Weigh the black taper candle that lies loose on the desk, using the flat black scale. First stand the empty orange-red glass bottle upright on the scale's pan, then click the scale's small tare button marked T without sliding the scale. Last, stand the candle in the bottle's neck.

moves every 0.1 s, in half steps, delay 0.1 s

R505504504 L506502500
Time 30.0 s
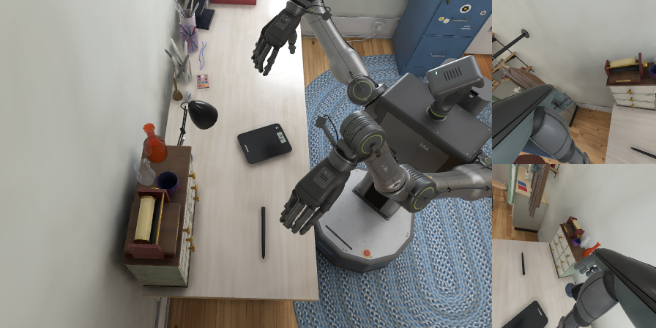C561 R535740485500600500427500431114t518487647i525624648m505625649r485625645l467623622e563740569 L544725349500600500572500569114t518513647i525376648m505376649r485375645l467377622e620736365

R505500504e510488503 L506498500
R505490504e510478503 L506488500e506468510
R503474503e508464502 L506472500e506454510
R503458503e519440505 L506454502e507436512
R505442504e542414507 L508440502e510418515
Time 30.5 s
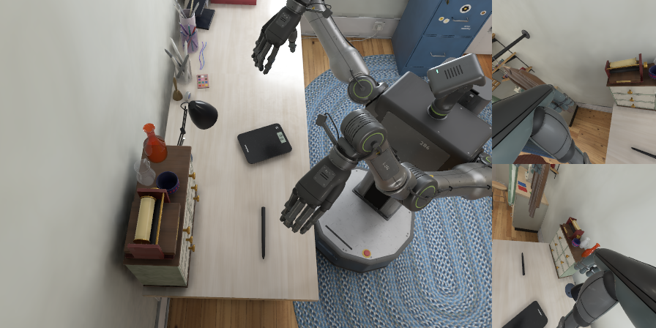C561 R535737484500600500427500431114t518487647i525624648m505625649r485625645l467623622e563738569 L543722349500600500572500569114t518513647i525376648m505376649r485375645l467377622e620734365

R505436504e549406509 L508434502e512410518
R505438504e536414506 L508438500e510416515
R505442504e522424502 L506442500e508420515
R504448501e510434501 L504448499e506428510
R502450501e506438500 L502450499e504430509
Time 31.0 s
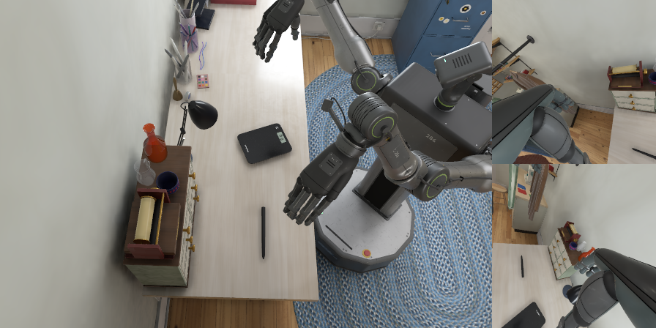C561 R535724485500600500427500431114t518487647i525624648m505625649r485625645l467623622e568723570 L544709349500600500572500569114t518513647i525376648m505376649r485375645l467377622e620720366

R504448501e510434501 L506446502e506428510
R505446504e508436500 L508446502e506428510
R505446504e510434501 L508446502e506428510
R505450504e500444500 L508450500e504432507
R503460503e474464495 L506460500e499446502
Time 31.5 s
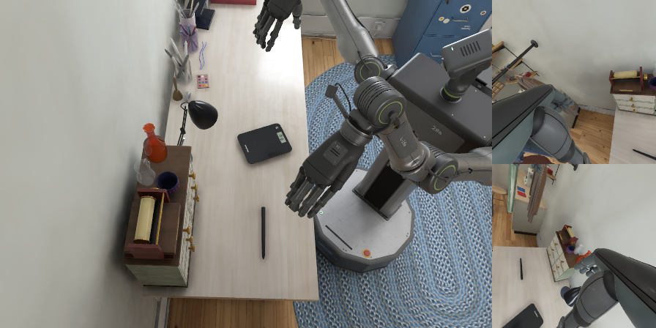C561 R535712485500600500427500431114t518487647i525624648m505625649r485625645l467623622e568712570 L544697349500600500572500569114t518513647i525376648m505376649r485375645l467377622e620709366

R504476501e471480494 L506474500e499460502
Re483490495
hold
hold
hold
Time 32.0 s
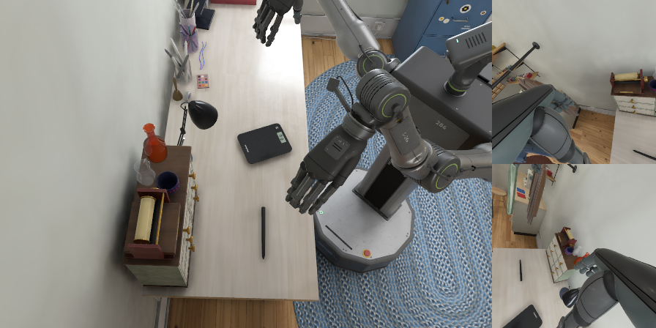C561 R535708484500600500427500431114t518487647i525624648m505625649r485625645l467623622e562708569 L543693349500600500572500569114t518513647i525376648m505376649r485375645l467377622e619704365

R507502506
Rr500498500
Ri501500500m501500500r500477500l501491504
Ri503500500m502500500r501439483l504458506
Rm502500500r503428448l508429483
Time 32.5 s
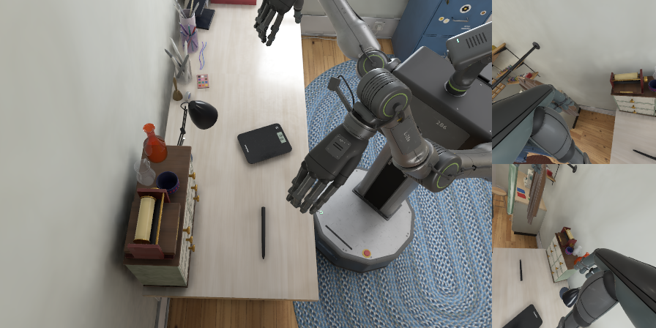C561 R535708484500600500427500431114t518487647i526624649m506625649r485595643l468608628e563708569 L544693349500600500572500569114t518513647i525376648m505376649r485375645l467377622e619704365

Rm502500500r503453438l507438453
Rr502485455l504469446
Rl501495466
Rr500500495
R501506502t500502501i500496501m500498500l501501496
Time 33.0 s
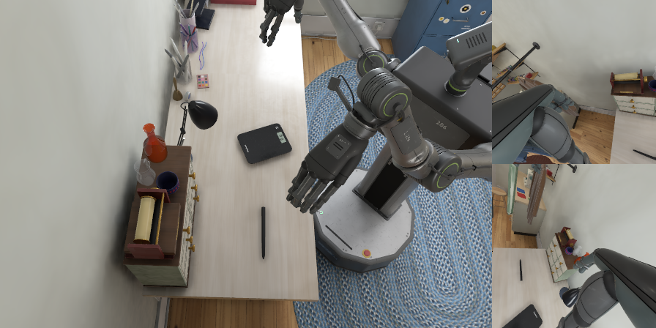C561 R535707485500600500427500431114t518487647i528624648m508625649r488548580l474546573e563708569 L544693349500600500572500569114t518513647i525376648m505376649r485375645l467377622e619704365

R489510495496506501500t500505501i500492501m500495500
R471516484489512501500t500508501i500490500m500492500l500500499
R445522466481520501500t500510501i500490500m500490500
R420530451475526499500t500510500i500490500m500489500e451532476
R410536444473530499500i500490500m500489500e480512488
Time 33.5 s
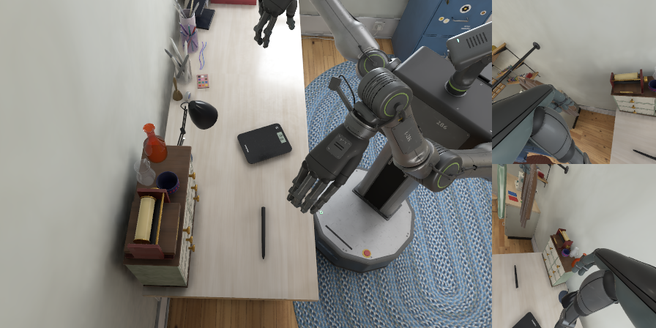C561 R529709480500600493423496437099t518496648i528611649m508615649r488548579l474546571e556712566 L544692349500600500572500569114t518513647i525376648m505376649r485375645l467377622e619704365

R411536446473532501500i500489500m500489500e486510492
R414536451471532500500t500501498i500490500m500489500e488510492
R408540450468534502500t500505500i500490500m500489500e460538481
R398548447465534501500t500508500i500495500m500494500e438562468
R393552444465536501500t500510500i500496500m500495500e420588457
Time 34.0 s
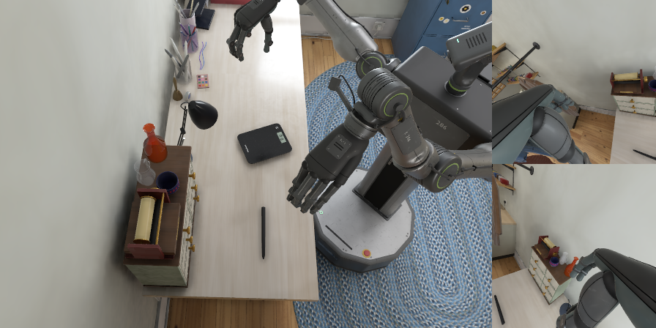C561 R509716468498597474410487458073t518505648i528594649m507597649r488548579l474546571e551716563 L544692349500600500572500569114t518513647i525376648m505376649r485375645l467377622e619704365

R393556446463536500500t500511500m500496500e423592454
R396558447462536502500t500501500m500499500e430592454
R404558451462536502500t500507500i500495499m500495499r500500498l501500499e439594456
R406560456462536502500t500501500i501500500m500499500r500500499l501500500
R411562461462536502500t500505500i500501500r500500501
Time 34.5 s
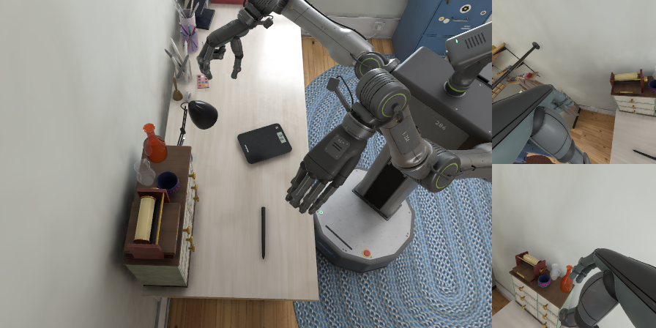C561 R486727455490587451403480486057t518515648i528590649m507591649r488548578l475546571e538733556 L543693349500600500573500569114t518513647i525376648m505376649r485375645l467377622e620704365

R412564465460536501500t500506500i500499500m500498500r500501500l500500499
R415566470460534501500t500503500i500501500m500501500r500500501l500500501
R420568474460534501500m500501500l500500501
R425568479460534503500l500500501
R430568483460534503500
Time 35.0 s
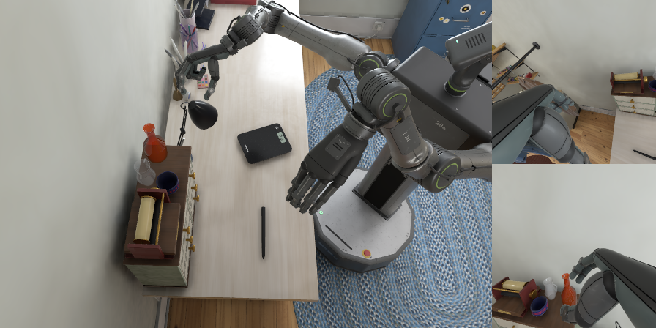C561 R467739447476571434403481515054t518520648i528592649m507592649r488548579l475546571e531751550 L543693349500600500572500569114t518513647i525376648m505376649r485375645l467377622e620704365

R435566488460532503500
R438566493460532503500
R443566497460532503500
R446566500457532505500
R451562503459530505500
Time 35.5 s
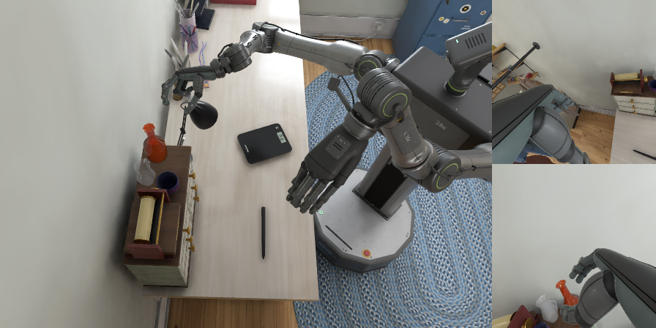C561 R451753444457547423410489543055t518520648i528592649m507592649r488548579l474546571e528776543 L544693349500600500572500569114t518513647i525376648m505376649r485375645l467377622e620704365

R457560507459528505500
R467552507465524505500
R478542506472520503500
R486526505481514503500
R495514503
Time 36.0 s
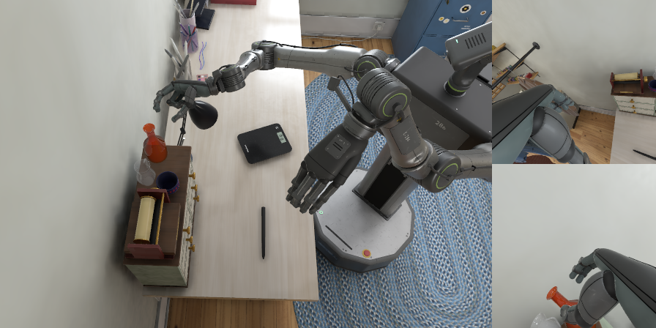C561 R443762445444529422418498558055t518520648i528592649m507592649r488548579l474546571e530789538 L543693349500600500572500569114t518513647i525376648m505376649r485375645l467377622e620704365

hold
hold
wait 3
R506498500
hold
hold
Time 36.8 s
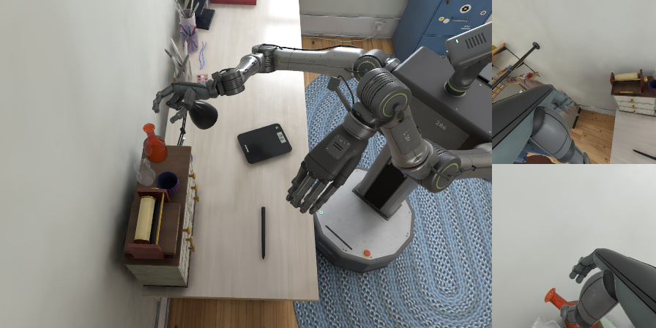C561 R442763446442526423420500560055t518520648i528592649m507592649r488548579l474546571e531792537 L544693349500600500572500569114t518513647i525376648m505376649r485375645l467377622e620704365

hold
hold
R492504485t500504500i500497500m500497500
R478508467t500505500i500495500m500495500
R460516441t500505500i500495500
R452522427t500501500i500499500m500499500r500500499
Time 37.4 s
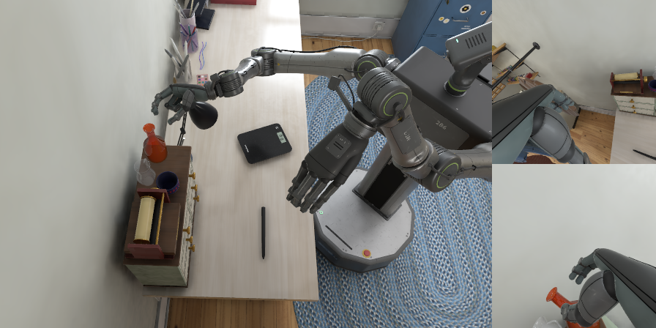C561 R440764443442526422420500560048t518523648i528588649m507589649r488548579l474546571e530794534 L544692350500600500572500569114t518513647i525376648m505376649r485375645l467377622e620704365

R455522430500500500500t500508498i500496499m500497499r500500498l501500498
R465518445t499500500i500499500m500499500r500500499l500500499
R482508468500500500500t500503500i500498500m500498500
R493502488t501510498i499495499m500495499r500501498l500501498
Rt500501500i500499500m500499500r500500501l501500501
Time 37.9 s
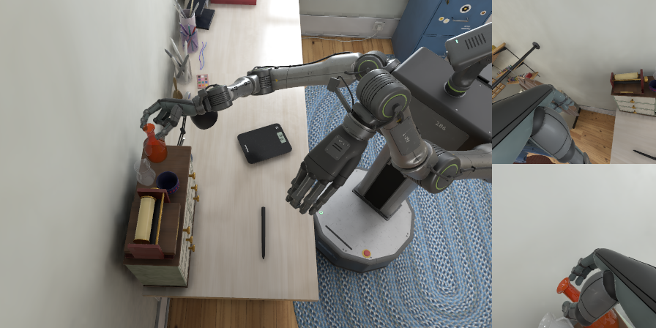C561 R432767431443526422419500559037t518529647i528584649m507585648r488548578l474547570e527802515 L543693349500600500572500569114t518513647i525376648m505376649r485375645l467377622e619704365

Rt499496501i500501501
hold
hold
Rt500504500i500496500m500497501
Rt500506500i500493500m500496501
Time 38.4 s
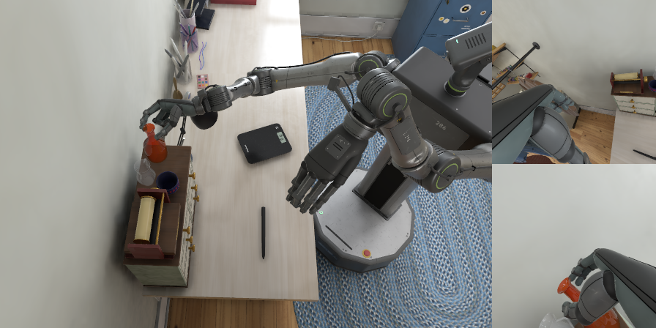C561 R431767431443526422419500559040t518527648i528584650m507585649r488548579l475546571e527802514 L544693349500600500572500569114t518513647i525376648m505376649r485375645l467377622e620704365

Rt500506500m500495500
R504500501t500505500i500493500m500494500
Rt500505500i500493500m500494500
Rt500505500i500493500m500495500
Rt500505500i500493500m500494500
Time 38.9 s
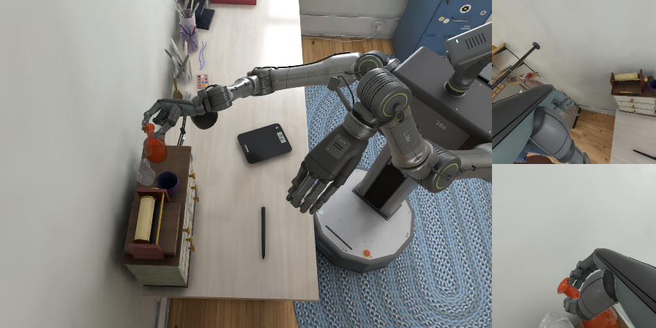C561 R431767431443526422419500559023t518535648i528574650m507576650r488548579l475546571e527802515 L544692349500600500572500569114t518513647i525376648m505376649r485375645l467377622e620704365

Rt500500499i500498499m500494499
Rt500502499i500496499m500499499
Rt501510497i499494498m500497498r500500498l500500499
Rt501518495i498491497m500495497r500500496l500500497
Rt502522494i498489497m499492497l501500497
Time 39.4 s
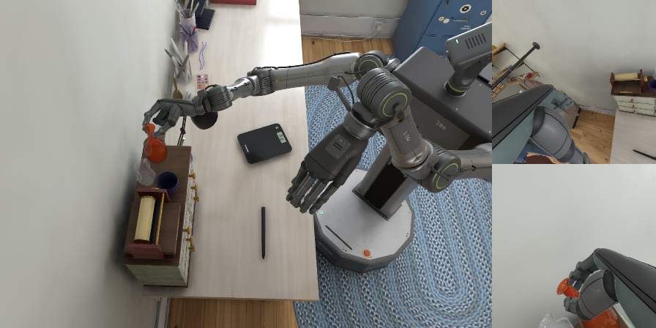C561 R431767431443526422419500559019t518536648i529572650m508573649r488548577l475546570e527802515 L544693349500600500572500569114t518513647i525376648m505376649r485375645l467377622e620704365

Ri498488496r500500496l501501497
Rr500500497l501501497
Rt502519494m500491496r500500497l501501497
Rr500500497l500500497
Rr500501497l500500497
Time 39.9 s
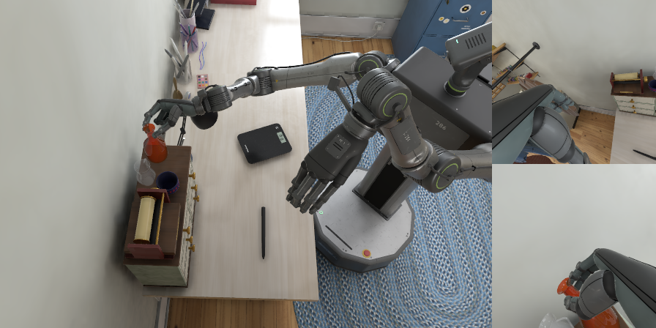C561 R431767431443526422419500559018t518537648i529572650m507573649r489548572l475547565e527802514 L544693349500600500572500569114t518513647i525376648m505376649r485375645l467377622e620704365

Rr500501497
R506496502r500501497l500501497
R507480504
R514460508m499492497r499501498
R529440508500492500500r499502499l500501499
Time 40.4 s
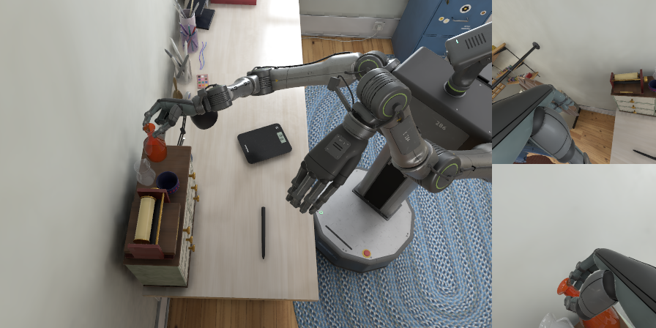C561 R432766431443526422420500559018t517537648i529571650m508573649r489549568l475548561e527802515 L543693349500600500572500569114t518513647i525376648m505376649r485375645l467377622e620704365

R548434505500482500500
R569446498500470500500
R581464491500460500500r500501499l500501500
R591484486500452500500
R594496482500450500500
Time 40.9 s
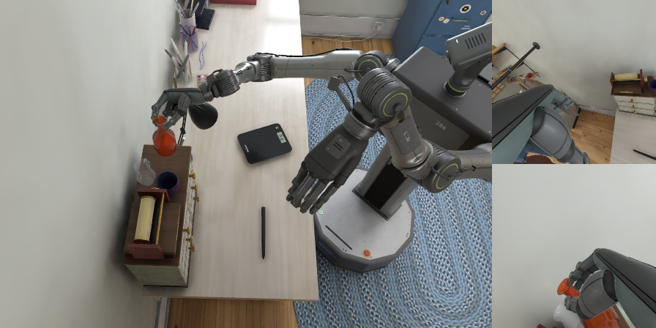C561 R445756430459526412409500542018t517537648i529571650m507574649r488551567l474550561e526791529 L544692349500600500572500569114t518513647i525376648m505376649r485375645l467377622e620704365

R598510483500448500500
R599520486500448500500
R601530488500448500500
R604540493500450500500
R604552498500450500500
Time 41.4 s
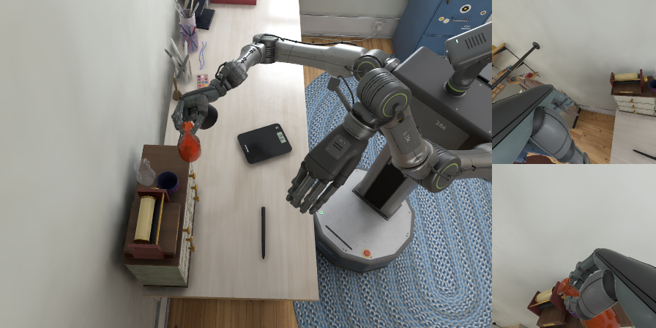C561 R466760427492526404400500508018t517537648i529571650m507574649r488551567l474550561e532784546 L544692349500600500572500569114t518513647i525376648m505376649r485375645l467377622e620704365

R605562502500450500500
R602572507500450500500
R599576511500454500500
R591578517500458500500
R586578519498460499500t504520494
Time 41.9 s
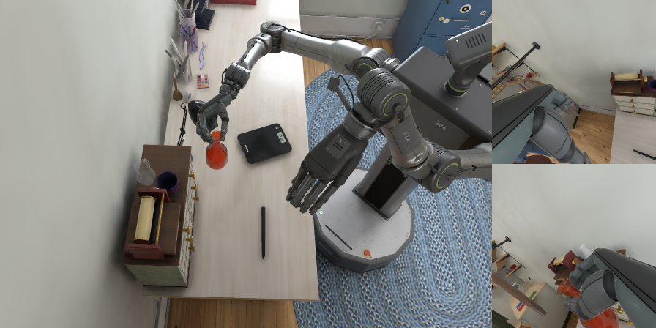C561 R486773428522527406403500478018t517537648i529571650m507574649r488551567l474550561e539782556 L544693349500600500572500569114t518513647i525376648m505376649r485375645l467377622e620704365

R579580524498464499500
R576582527498466499500
R572582532499466502500
R572588541499466502500
R572594549500466500500
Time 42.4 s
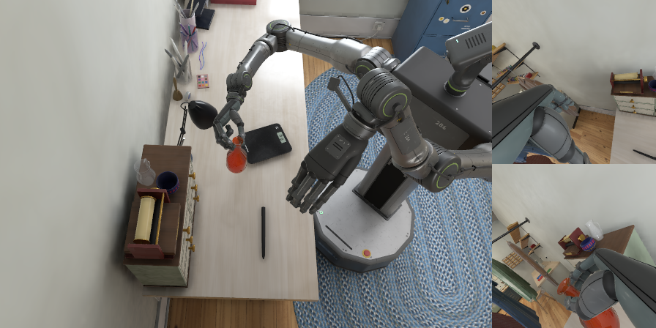C561 R504791434546526415412500452018t517537648i529572650m507573649r488551567l474550561e547788565 L544693349500600500572500569114t518513647i525376648m505376649r485375645l467377622e620704365

R571598559500466500500
R567598566500466500500
R562596575500468500500
R558594584500470500500
R551590593500472500500
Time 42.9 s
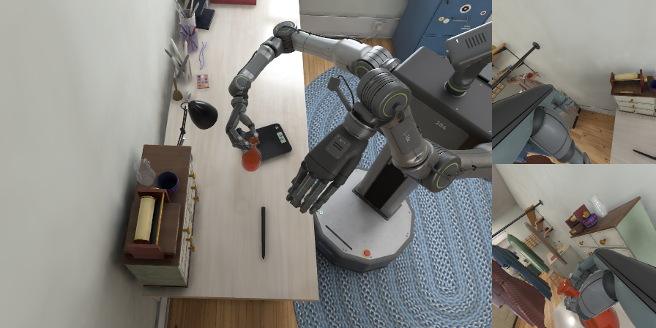C561 R518811449564526428425500434018t517537648i529572650m507573649r488551567l474550561e557795571 L544693349500600500572500569114t518513647i525376648m505376649r485375645l467377622e620704365

R545584600500474500500
R539576608500474500500
R533570615500476500500
R525562621500478500500
R517558625500480500500
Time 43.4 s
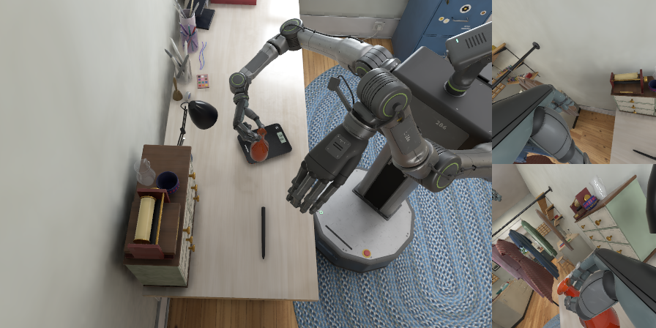C561 R525825469574526438436500423018t517537648i529571650m507573649r488551567l474550561e563796576 L544693349500600500572500569114t518513647i525376648m505376649r485375645l467377622e620704365

R513556620500482500500
R512556607500484500500
R510556575
R507552543
R503538518
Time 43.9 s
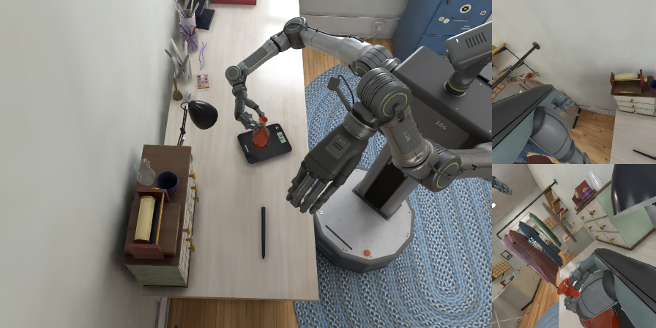C561 R527838491580526446444500417018t517537648i529572650m507573649r488551567l474550561e568798578 L544693349500600500572500569114t518513647i525376648m505376649r485375645l467377622e620704365

hold
hold
hold
hold
hold
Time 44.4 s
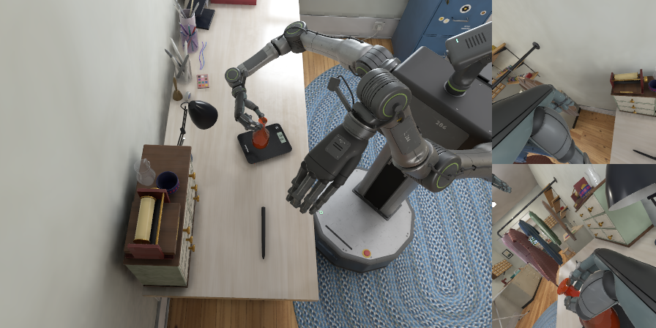C561 R527840492581526447445500417018t517537648i529572650m507573649r488551567l474550561e568801577 L544693349500600500572500569114t518513647i525376648m505376649r485375645l467377622e620704365

Rt505520494i497487495
hold
R502500501
hold
hold
R502512501
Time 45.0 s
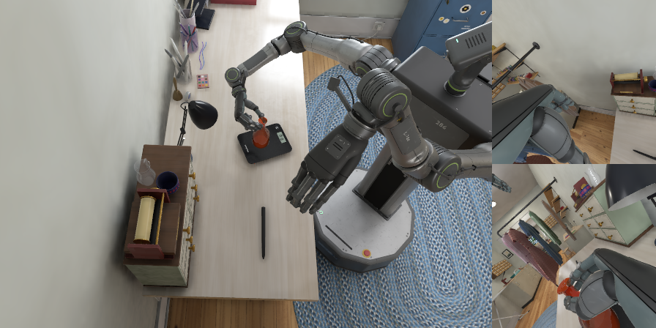C561 R527840492581526447445500417018t518537648i528572650m507573649r488551567l474550561e568801577 L544693349500600500572500569114t518513647i525376648m505376649r485375645l467377622e620704365

R502522499
R502530499
R504528499
R502524501
R502520501
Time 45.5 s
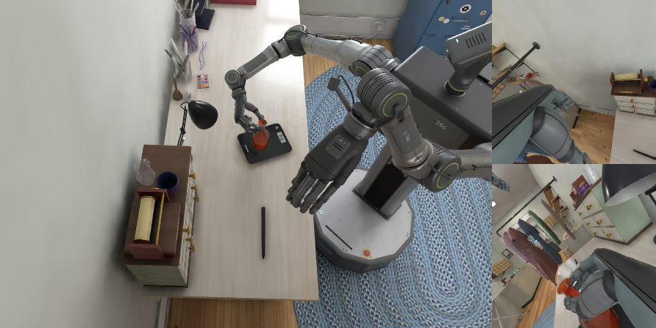C561 R527844492581526447445500417018t518537648i528572650m507573649r488551567l474550561e569805575 L544693349500600500572500569114t518513647i525376648m505376649r485375645l467377622e620704365

R502514501
hold
Rt503520494i498488496
hold
hold
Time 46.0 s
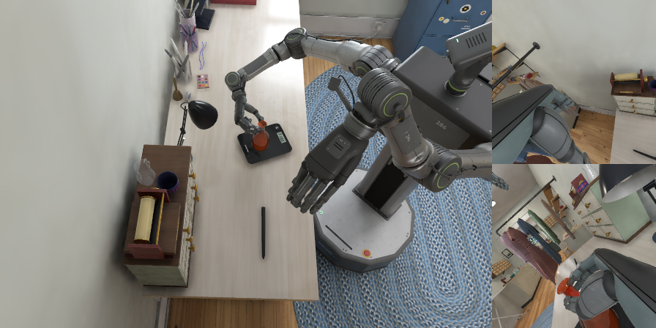C561 R527847492581526447445500417018t519536648i528572650m507573649r488551567l474550561e569807574 L544692349500600500572500569114t518513647i525376648m505376649r485375645l467377622e620704365

Rt501510497i499494498m500496498
Rt501500500i500499500m500499500
Rt500499500i500501500m500501500
hold
Rt500500499i500501500m500501500
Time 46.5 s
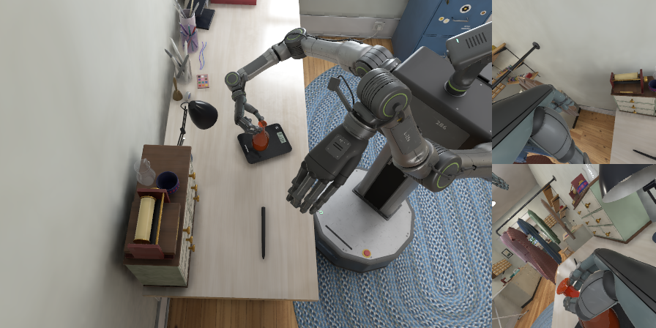C561 R527847492581526447445500417021t519534648i528573650m507574649r488551567l474550561e569807574 L544693349500600500572500569114t518513647i525376648m505376649r485375645l467377622e620704365

Ri500501500m500501500
Rt500496500i500505500m500505500r500500501
Rt499492500i500510499m500508500r500497504l500500503
Rt499489500i500512499m500511500r500498508l501498506
Rt499490500i500512500m500511500r500500505l501497507
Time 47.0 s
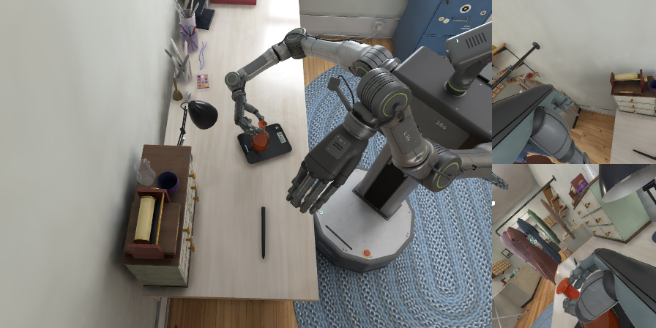C561 R527847492581526447445500417034t518529648i528580649m507581649r488549569l474550562e569807574 L544693349500600500572500569114t518513647i525376648m505376649r485375645l467377622e620704365

Rt500495500r500500503l501498504
Rr500500502l500500502
Rr500500502l500500502
Rr500500502
Rr500500502
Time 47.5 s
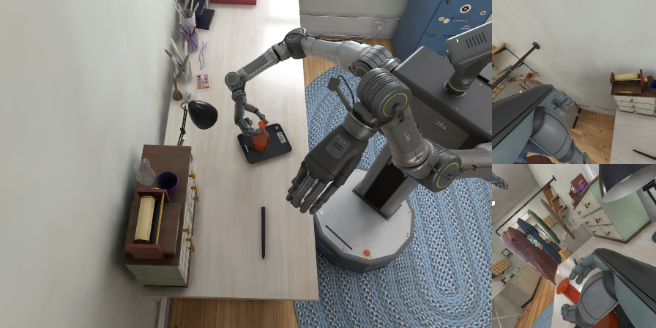C561 R527847492581526447445500417050t518522648i528590650m507590649r488549575l474547569e569807574 L544693349500600500572500569114t518513647i525376648m505376649r485375645l467377622e620704365

Rr500500502l501500501
Rr500500502
Rr500499502l501499501
R495500505
R479498517
R459496530
R440494544499498502500
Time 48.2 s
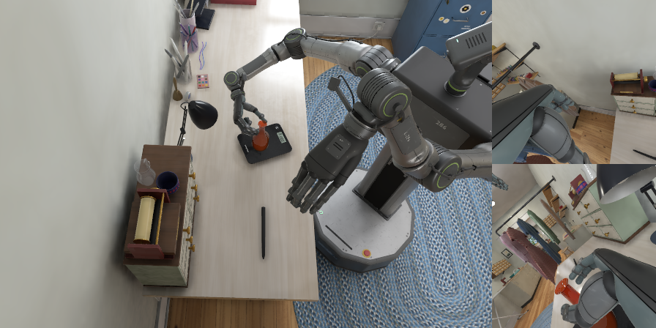C561 R524847494580526447445500417050t518522648i528590650m507590649r488548579l475546571e568807573 L544692349500600500572500569114t518513647i525376648m505376649r485375645l467377622e620704365

R443498551496494507500
R462506554491488518500
R493514550488482528500
R519520545486478536500
R535522539485474539500
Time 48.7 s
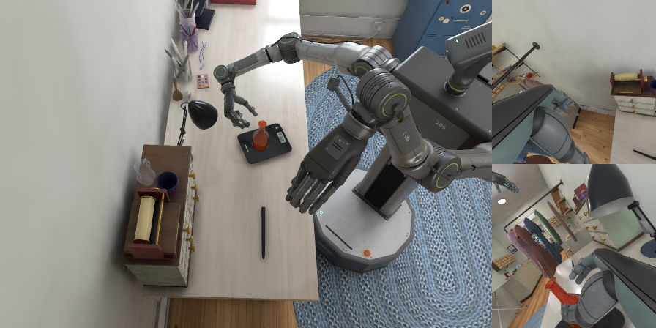C561 R517848504581533451452489413050t518522648i528590650m507590649r488548579l475546571e562808568 L543693349500600500573500569114t518513647i525376648m505376649r485375645l467377622e620704365

R542522534483474541500
R545520531483474539500
R546518527483474539500
R547516523483474539500
R548516522483474539500
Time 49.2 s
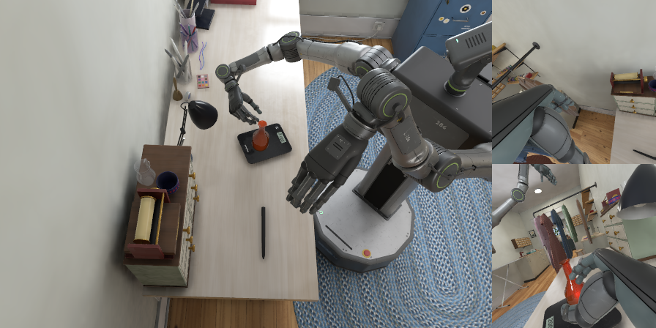C561 R525853511577549460472469409050t518522648i528590650m507590649r488548579l475546571e563807569 L544693349500600500572500569114t518513647i525376648m505376649r485375645l467377622e620704365

R551514518483474539500
R552514516483474539500
R552514514483474539500
R553514510483474539500
R552512508483474539500
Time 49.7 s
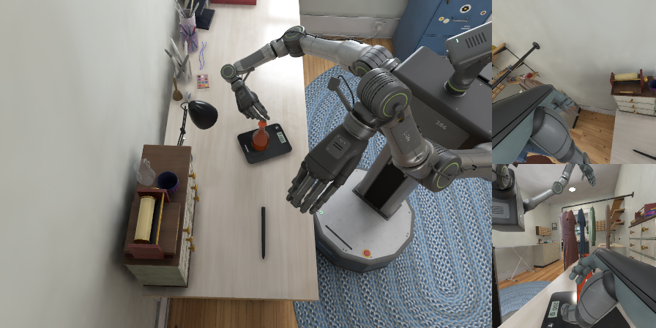C561 R534857515568565466500454411050t518522648i528590650m507590649r488548579l475546571e567805574 L544693349500600500572500569114t518513647i525376648m505376649r485375645l467377622e620704365

R553512504483474539500
R551512502483476539500
R550514499483476539500
R549514497484476537500
R548514492484474537500
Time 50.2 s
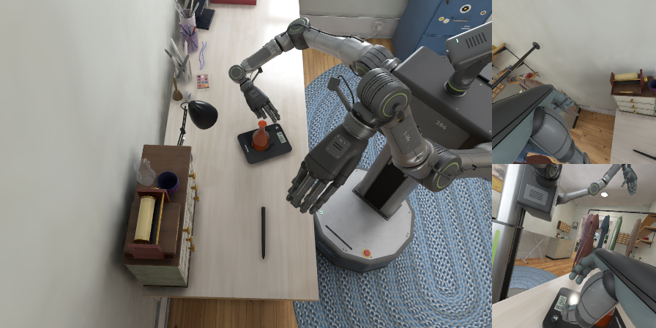C561 R544860516553579468530448420050t518522648i528590650m507590649r488548579l475546571e572799580 L544693349500600500572500569114t518513647i525376648m505376649r485375645l467377622e620704365

R547514488483474539500
R545516486483474539500
R544516485483476539500
R540516484484476537500
R533514484485480531500
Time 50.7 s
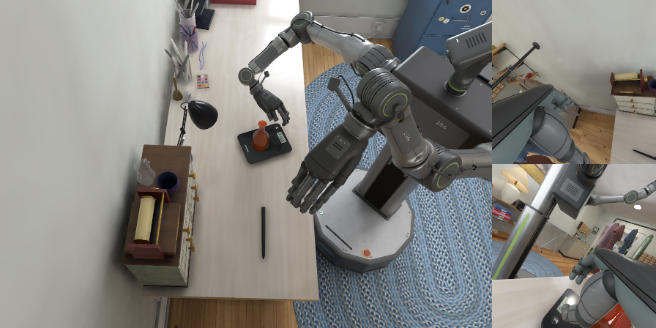C561 R553864513534588466560452436050t518522648i528590650m507590649r488548579l475546571e576793586 L544693349500600500572500569114t518513647i525376648m505376649r485375645l467377622e620704365

R527512487489484524500
R517508490491490516500
R510506494495494509500
hold
hold
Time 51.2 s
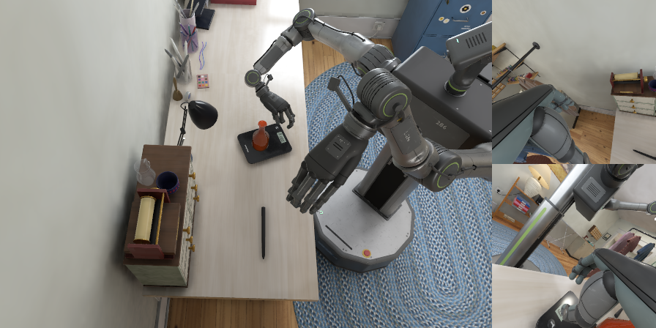C561 R556865511526589464570456444050t518522648i528590650m507590649r488548579l475546571e578792587 L544693349500600500572500569114t518513647i525376648m505376649r485375645l467377622e620704365

R502500501
hold
R502502501
R502514499
R501528498
R501538498501500498500
R501540498
